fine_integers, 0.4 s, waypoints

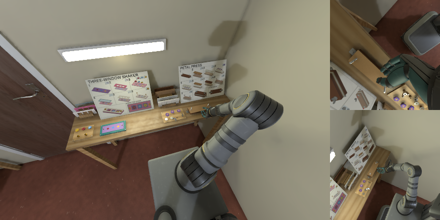R 429 -276 890, 93 0 -36, -36 4 -93, 17, tips 13 25 105, 18 54 106, 3 55 105. Base. Camera 12 138 1542, 59 -16 -79, -26 -96 0
42923,-27582,88961,-14413,14974,-9945,1729,1301,2463,10466,1791,5437,10558,309,5467,10539,0,0,0

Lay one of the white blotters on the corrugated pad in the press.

43528,-24334,91479,-17782,10473,-10080,1774,1306,2449,10469,1788,5498,10518,305,5476,10536,1,-5,-2
